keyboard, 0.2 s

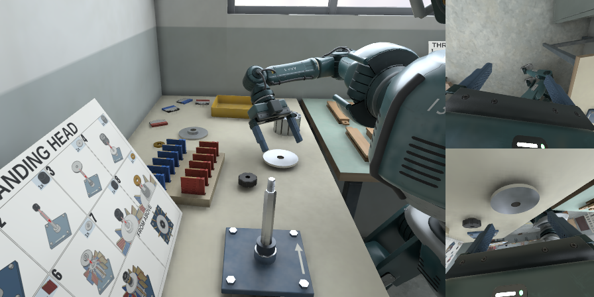R 167 388 799, 35 70 -62, 87 0 49, 110. L 488 274 -75, 1 100 0, -90 1 43, 110. Base. Camera 449, 0 45 89, 100 0 0

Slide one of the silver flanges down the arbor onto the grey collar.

R> a1 f13 w1
